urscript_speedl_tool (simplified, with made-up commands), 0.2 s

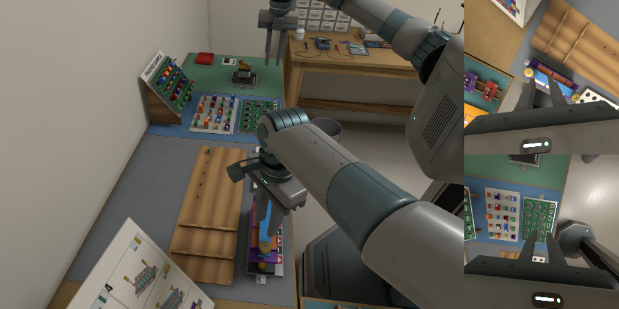R 159 434 999, -1 100 0, 99 1 -11, 28. L 92 538 372, 0 100 0, -53 0 85, 33. Base. Camera 669, 2 67 75, 100 -3 0

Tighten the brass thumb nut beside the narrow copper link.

right: speedl(in_tool([0.000, 0.000, 0.000, 0.00, 0.00, 0.00]), a=5)
right: rq_move(200)
left: speedl(in_tool([-0.051, 0.042, 0.003, 0.01, 0.00, -1.93]), a=5)
left: rq_move(188)
set_base([0.000, 0.000, 0.00])
